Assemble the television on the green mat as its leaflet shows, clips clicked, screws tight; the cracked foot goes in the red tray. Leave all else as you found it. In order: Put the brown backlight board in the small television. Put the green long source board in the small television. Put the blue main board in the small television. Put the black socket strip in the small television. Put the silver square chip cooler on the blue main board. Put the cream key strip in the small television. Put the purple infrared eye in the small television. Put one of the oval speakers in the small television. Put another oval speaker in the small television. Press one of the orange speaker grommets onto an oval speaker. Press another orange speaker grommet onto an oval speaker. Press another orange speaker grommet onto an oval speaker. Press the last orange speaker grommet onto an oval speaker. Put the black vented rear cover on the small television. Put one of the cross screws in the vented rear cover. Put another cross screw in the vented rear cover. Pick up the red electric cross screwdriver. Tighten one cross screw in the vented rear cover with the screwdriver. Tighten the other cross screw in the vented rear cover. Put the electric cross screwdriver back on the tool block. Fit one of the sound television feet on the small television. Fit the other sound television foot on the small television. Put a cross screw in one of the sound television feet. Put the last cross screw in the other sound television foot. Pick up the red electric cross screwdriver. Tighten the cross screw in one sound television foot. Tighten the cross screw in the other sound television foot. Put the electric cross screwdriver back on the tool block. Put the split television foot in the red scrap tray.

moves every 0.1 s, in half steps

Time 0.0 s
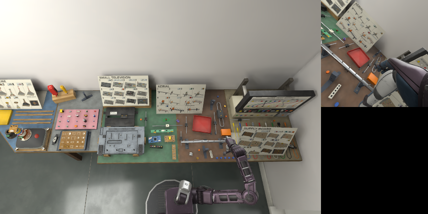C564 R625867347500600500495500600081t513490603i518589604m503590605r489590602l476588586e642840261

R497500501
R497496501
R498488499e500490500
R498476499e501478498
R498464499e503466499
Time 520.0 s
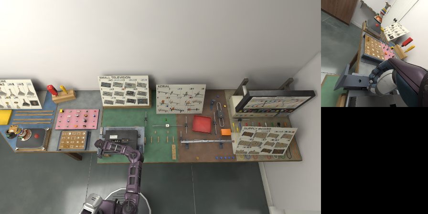C564 R385906351498600497413500549013t513526605i520552606m506552605r491534552l482533547e465842318

R498466499i500501500r500500502l500500501
R498450499
R499442497l500500501
R499442497r500500502l501500501
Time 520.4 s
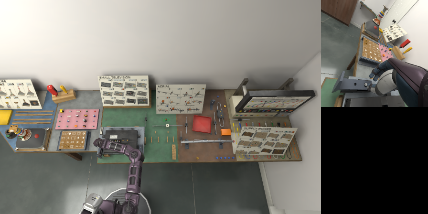C564 R385898352498600497413500549013t513526605i520552606m506552605r491534554l481533548e466837318

R499456497l501500501
R498470499
R498486499l500500501
hold
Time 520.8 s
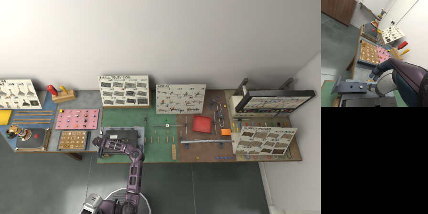C564 R385892352498600497413500549013t513526605i520552606m506552605r491534555l482533549e467834318

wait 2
Rt500496501i500505501m500502501r500500501
Rt499485502i500517502m500511502r500498510l501498505
Rt500473501i499526501m499524502r499507532l501500521
Rt500469498i498530498m498528501r498537545l498520538
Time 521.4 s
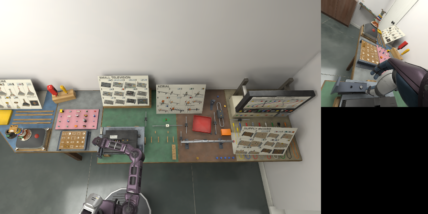C564 R385892352498600497413500549040t512513607i520568608m506563607r491532568l483531557e467834318

Rt501476496i497521496m498526498r498552535l493549532
Rt500487497i498511497r499544515l494553514
Rr500526500l496533499
Rr500512498l500513496
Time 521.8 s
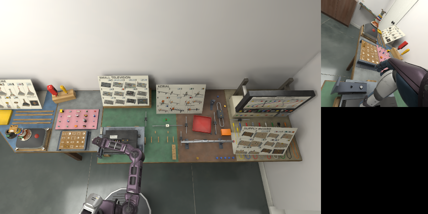C564 R385892352498600497413500549081t513490603i518589604m504588605r489582604l476579590e467834318

hold
R499496497t500505501i500493501m500494500r500495499l501496502
R502488501500502500500t500511501i500491501m500489500r500489500l500498501
R505476507500506500500t500508501i500492501m500495500r500495500l500497501
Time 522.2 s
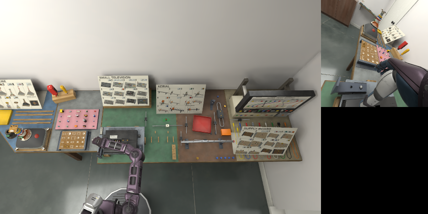C564 R385891352498600497413500549081t512492604i518585605m504586605r489586602l477583588e467833318

R512452515500512500500t500506500i500496500m500495500r500496500l500498501
R518430523500518500500t500508501i500494501
R524406533501524498500t500501500i500499500m500499500l500498501e513438498
R529396540501530498500m500499500r500499500e512432495
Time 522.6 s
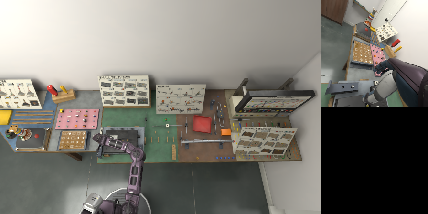C564 R388879356497600497419500558063t512503605i518577606m504579605r489580602l477581590e470826318

R538398553501538498500e511434492
R545414562501544498500e507444490
R551442571501550498500
R555466576501554498500
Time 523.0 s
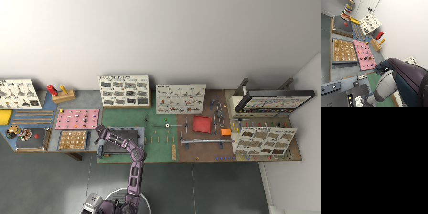C564 R397862368498600498438500579066t512500605i518579605m504579605r489579602l477580590e471815317

R557488577502556496500
R557494577502558496500
R555500576502556496500
R553500575502556496500
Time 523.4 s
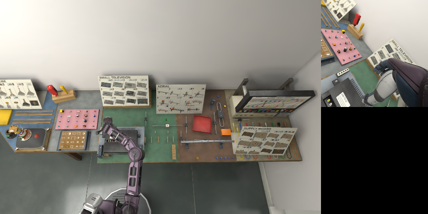C564 R409860383498600499472501596066t512500605i518579605m504579605r489579602l477580590e467814317

R548500568502550496500
R541500560502544496500
R530502543502530496500
R518502525503520499500
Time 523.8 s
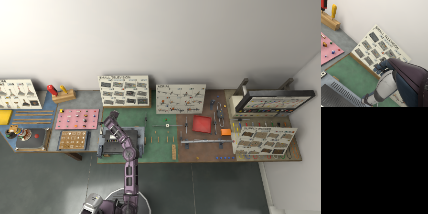C564 R417860394499600499499501600066t512500605i518579605m504579605r489579602l477580590e459817318

R508500511
hold
R498500499501500498500
hold
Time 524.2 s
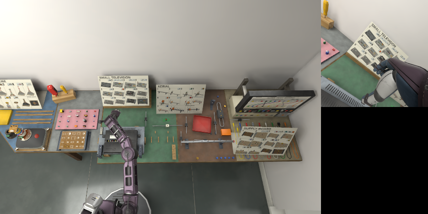C564 R419860397499600500505500600066t512500605i518579605m504579605r489579602l477580590e457817318

hold
R497498496
hold
hold
B502501501
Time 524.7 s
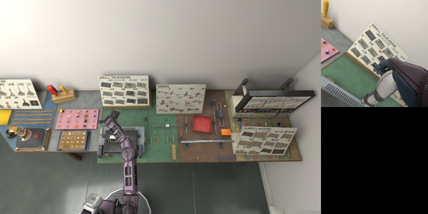C564 R419861397500600500505500600066t512500605i518579605m504579605r489579602l477580590e457817318

B506504503
B513509506
B520515510
B527520513
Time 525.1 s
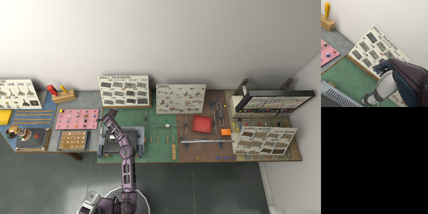C564 R414860400500600500504500600066t512500605i518579605m504579605r489579602l477580590e452817323

B533524516
B539528519
B543532521
B548536523
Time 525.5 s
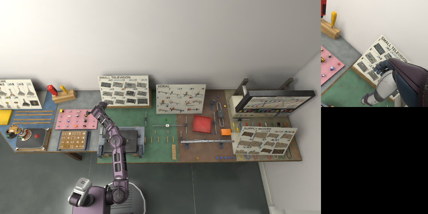C564 R391860416500600500498500600066t512500605i518579605m504579605r489579602l477580590e434817340

B551538525
B555541527
B556542528
B558544529
